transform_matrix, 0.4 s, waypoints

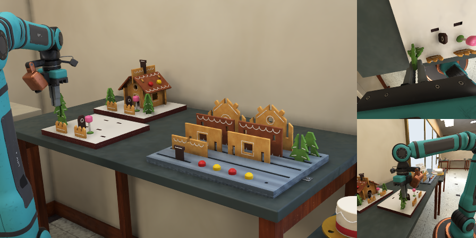R 337 370 108, 0 0 -100, 25 -97 0, 7. Camera -232 -1210 474, 55 79 -27, 81 -58 -4
matrix: 0.969 0.245 0.002 0.337 0.245 -0.969 0.002 0.370 0.002 -0.001 -1.000 0.108; gripper: 0.007

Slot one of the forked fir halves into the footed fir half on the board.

matrix: 0.967 0.254 -0.005 0.337 0.254 -0.967 -0.010 0.369 -0.007 0.008 -1.000 0.100; gripper: 0.008
